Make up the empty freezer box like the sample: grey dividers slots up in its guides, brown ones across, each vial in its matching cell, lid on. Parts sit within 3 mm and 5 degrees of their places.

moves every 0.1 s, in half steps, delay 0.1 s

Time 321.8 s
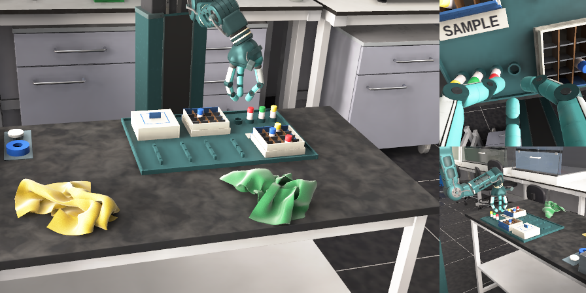C527 R526658649499600500408499539024t500479652i518510652m482510652e491614717

R515528505
R502516502
hold
hold
hold
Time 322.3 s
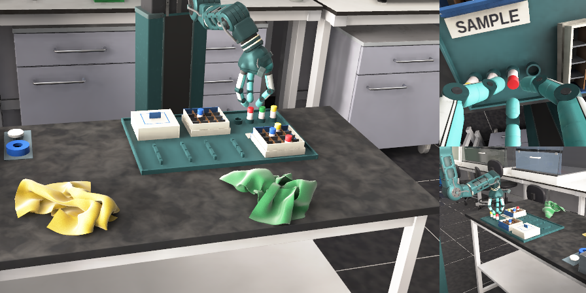C527 R529663650500600500408500540024t500479652i518510652m482510652e491615718

hold
R500514498
R500526498t500503500i498499500m502499500
R500526500t500505500i496498500m504498500
R500516500m504498500
R500510500t500505500i496498500m504497500
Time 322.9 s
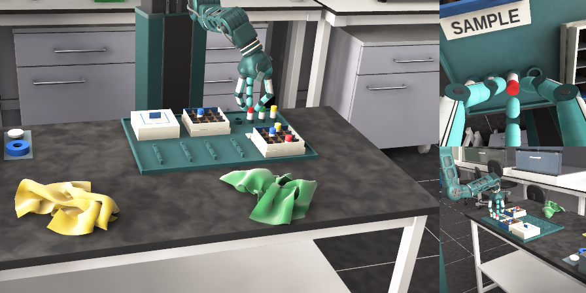C527 R529666650500600500408500540021t500482652i516509652m483510653e491615718

Rt500505500i496497500m505497500
Rt500501500i496497500m501500500
Rt500502499i496498498m504498498
R498498500t500506497i492496495m509495495
R500482500m509495495
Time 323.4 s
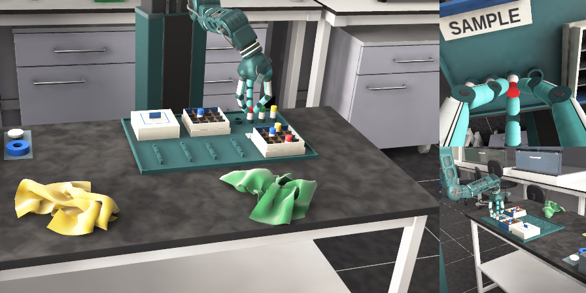C527 R529668650500600500408500539014t500485653i513507653m486508653e491615718

R500462500t500506497
R500448500
R495444497
R480448484
R460458467
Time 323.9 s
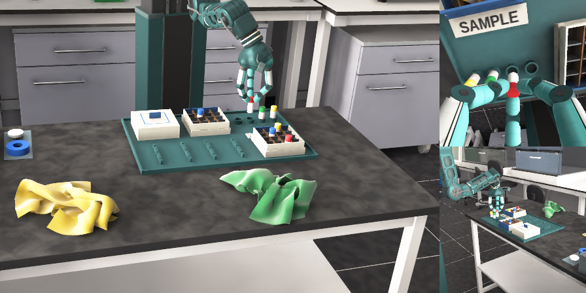C527 R528657649500600500408500539013t500486652i513507652m487508652e491614716

R436476448
R419492437
R412500432
R415502436
R436508450
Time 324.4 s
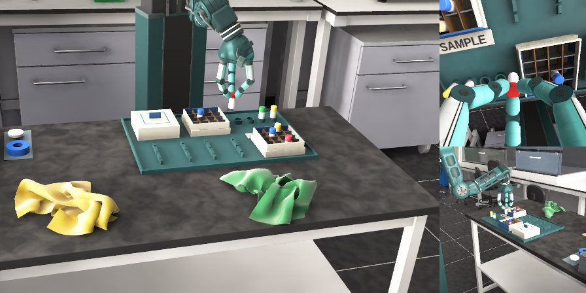C527 R510653635501600500408500539013t500486652i513507652m487508652e489612704

R460514467
R483512487
hold
hold
hold
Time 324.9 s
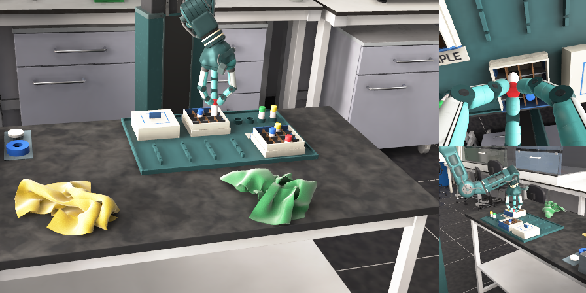C527 R502655629500600500408500539013t500486652i513507652m487508652e488611700

R502508500
R502516500
R500528500
R500536500
R500542500
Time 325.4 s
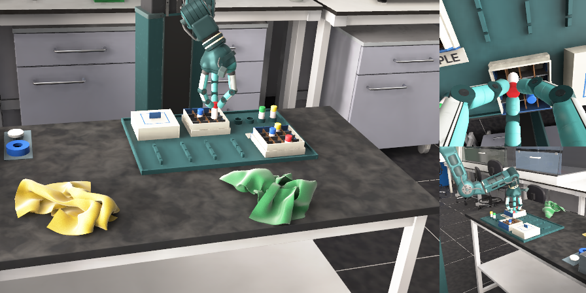C527 R503659629500600500408500539013t500486652i513507652m487508652e488611701

R500540500
R500532502
R500522500
R500512500
R500504500498500500500
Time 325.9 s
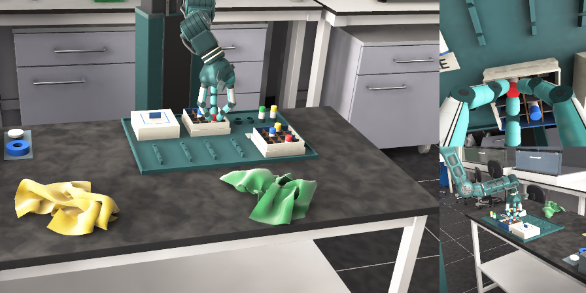C527 R503667629500600500408500539012t500486652i513507652m487508652e488612702

hold
Rt500506497i492495496m509494495
Rt500505497i493496496m507495496
Rt500502499i498499499m502498499
R500500500t500499500i501500500m499500500
Rt500499500i501501500m499501500
Rt500498500i502501500m498501500
Rt500497500i502501500m498501500
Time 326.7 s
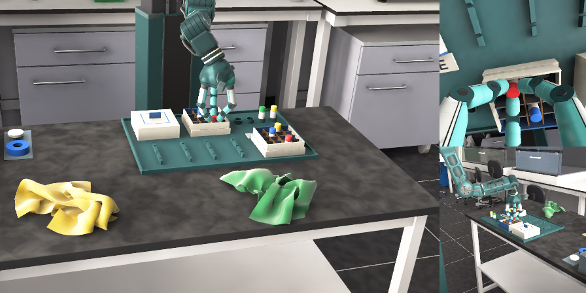C527 R503667629500600500408500540018t500483652i515509652m485509652e488612702

Rt500497500i502501500m498501500
hold
Rt500498500
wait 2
Ri501500500
R500496500
R500478500
R504458501t500499500i501501500m499501500
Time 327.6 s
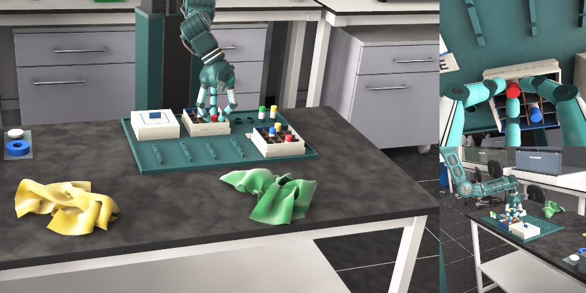C527 R503666629500600500408500540022t500481652i517510652m483510653e488612702

R521452512500496500500
R544460526502490500500
R568476541502484500500
R584492550500480500500
R589500555500480500500
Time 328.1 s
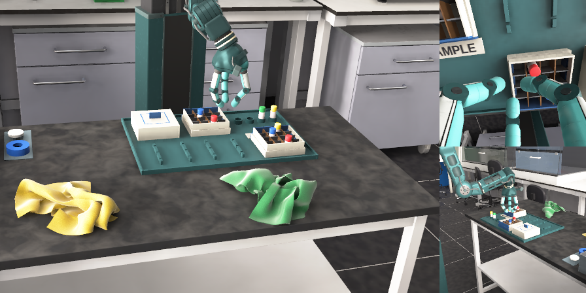C527 R515657637500600500405500530024t500480652i518510652m482510653e491613706

R591500555500480500500
R591500553502480500500
R589502553502478498500
R586504551502478498500
R580508549500480498500
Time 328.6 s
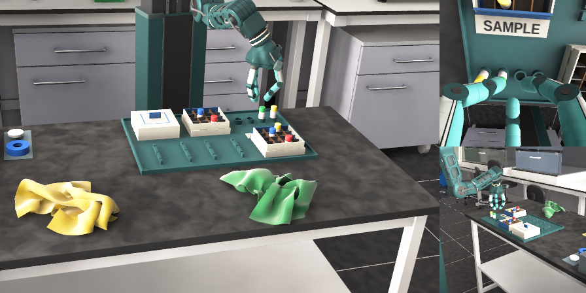C527 R538658650499600500401499512024t500480652i518510652m482510653e495613711

R556522533500488498500
R528532517
R507524505
hold
R498500498500498500500
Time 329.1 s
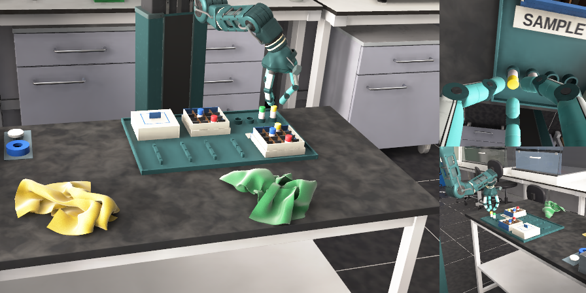C527 R546663655500600500400500506024t500480652i518510652m482510653e496614713

R500500500
R502500500500500500500
hold
R500502500
R500512500
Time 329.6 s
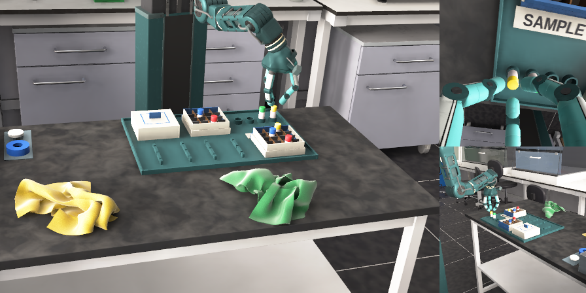C527 R546663655500600500400500506024t500480652i518510652m482510653e496614713

R500524500t500502500i498499500m503499500
R500526500t500504500i496498500m504497500
R500520500
Rt500504500i496498500m505497500
Rt500504500i496498500m505497500
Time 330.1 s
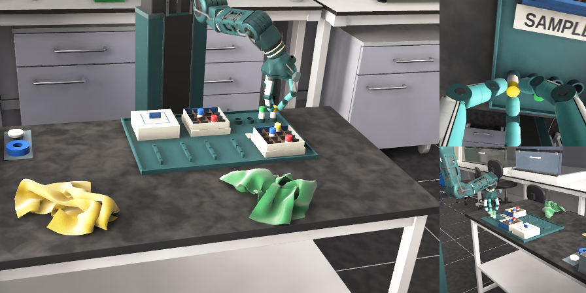C527 R546668655500600500400500506016t500484652i514508652m486508653e496614713

Rt500504500i498499500m501500500
Rt500502499i496498498m504498497
R500498500t500505497i492495495m509495494
R500482500t500507496i489493493m513493493
R500464500t500505497i493496496m508496496
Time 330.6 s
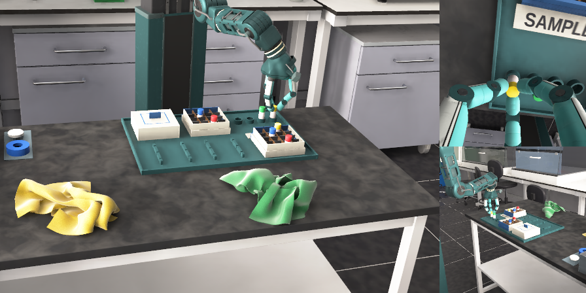C527 R546666655500600500400500506013t500485652i513507652m488507652e496614713

R500448500
R496444499
R479448496500508500500
R458458493502516500500
R430476488502526500500
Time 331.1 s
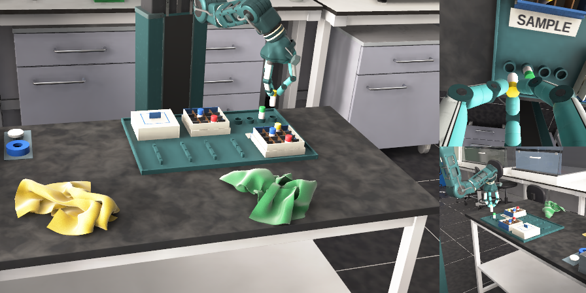C527 R543654654500600499400500510013t500485652i513507652m488507652e496614712

R409492486500532500500t500506497i492495495m509495495
R399500486500536502500t500507497i490494495m510494495
R399500484500536502500
R401502484500536502500
R401502484500534502500m511494494
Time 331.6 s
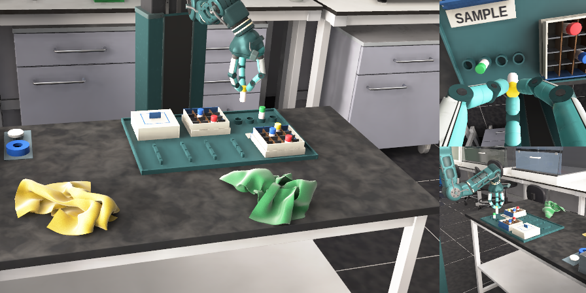C527 R520652651501600500407501538012t500485652i513507652m488507652e490615718

R403502484500534502500
R409502484498532502500
R432508488498524502500
R458514493500516502500
R481514498
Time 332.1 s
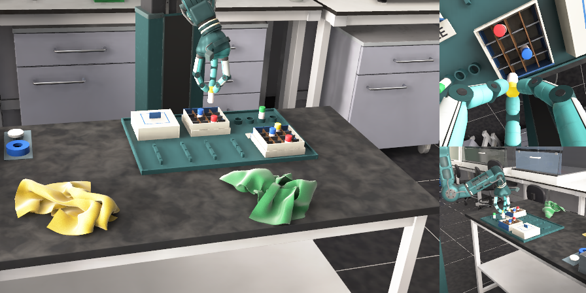C527 R498654647501600500421500561012t500485652i513507652m488507652e488615721

R496506499t500504498i494496496m507496496
hold
hold
hold
hold
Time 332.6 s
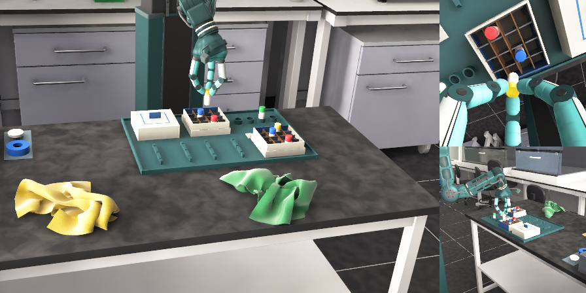C527 R497655647500600500422500562013t500485652i513507651m488507652e488615721

R500506500
R500516500
R500528500
R500538500
R500542500
R500542500498500500500
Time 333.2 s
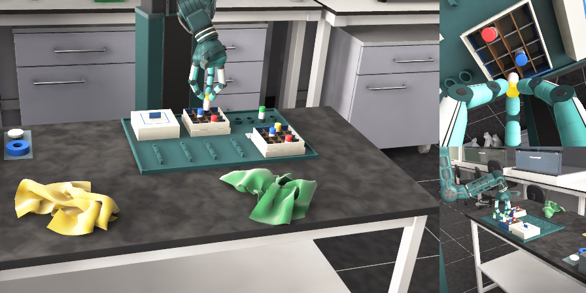C527 R497661647500600501422500562013t500485652i513507651m488507652e488615723

R500532500
R500522502
R502510500
hold
hold
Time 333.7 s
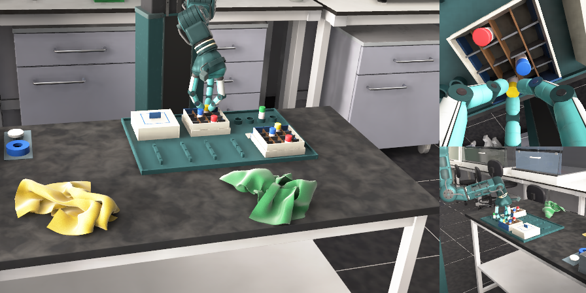C527 R497667647500600500422500562013t500485652i513507651m488507652e488615724

hold
Rt500503499i497498499m504498499
Rt500499500i499500500m501500500
Ri501500500m499500500
Rt500498500i501501500m499501500
Rt500498500i502501500m498501500
hold
Rt500500499m499501500
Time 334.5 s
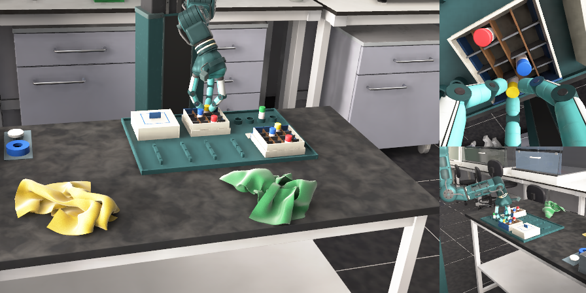C527 R497667647500600500422500562017t500482652i515509652m486508652e488615724

Rt500501500
Rm499501500
hold
hold
hold
